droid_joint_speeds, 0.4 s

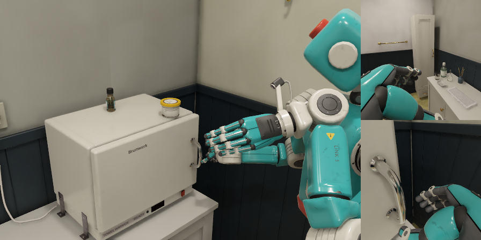R joints -28 26 27 108 -24 -74 143, 180 -458 999, 57 -51 -65, -66 -75 0, 36, tips 10 8 82, 14 54 83, 3 54 83, -9 54 80, -18 55 72. L joints 73 31 -29 138 34 -110 104, 340 72 1345, 60 -59 -54, -79 -56 -26, 63, tips 10 8 81, 14 -69 82, 3 -70 83, -8 -70 80, -19 -69 68. Torso joints 527. Camera 542 565 1593, -23 -89 -39, -97 25 2

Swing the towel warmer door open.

[0.18, 0.12, -0.01, -0.24, 0.06, 0.07, -0.04, 0.43, 0.000, 0.000, 0.000, 0.000, 0.000, 0.000, 0.000, 0.000, 0.000, 0.000, 0.000, 0.000, 0.000, 0.000, 0.000, 0.00, 0.00, 0.00, 0.00, 0.00, 0.00, 0.00, 0.00, 0.000, 0.000, 0.000, 0.000, 0.000, 0.000, 0.000, 0.000, 0.000, 0.000, 0.000, 0.000, 0.000, 0.000, 0.000, -0.001]
